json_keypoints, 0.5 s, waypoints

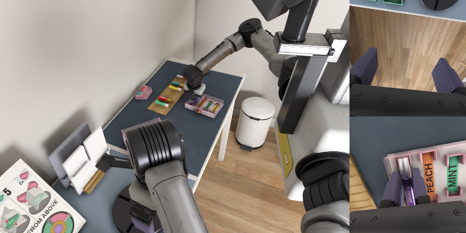R 390 -466 25, -11 -27 -96, -93 37 0, 20. L 402 299 364, 2 0 -100, -32 -95 0, 94. Base. Camera 322 538 834, 13 -72 -68, -99 -16 -1
{"right": {"points": [402.7, -433.3, 139.6, 408.3, -473.1, 24.8, 371.7, -458.4, 24.7]}, "left": {"points": [399.4, 299.4, 484.3, 383.5, 245.2, 364.0, 419.6, 353.4, 364.6]}, "base": [0.0, 0.0, 0.000]}

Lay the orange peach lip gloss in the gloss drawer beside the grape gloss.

{"right": {"points": [402.6, -433.2, 164.6, 408.4, -473.0, 49.8, 371.6, -458.6, 49.7]}, "left": {"points": [398.4, 299.3, 484.0, 382.6, 245.1, 363.8, 418.6, 353.3, 364.3]}, "base": [0.3, -0.1, 0.000]}
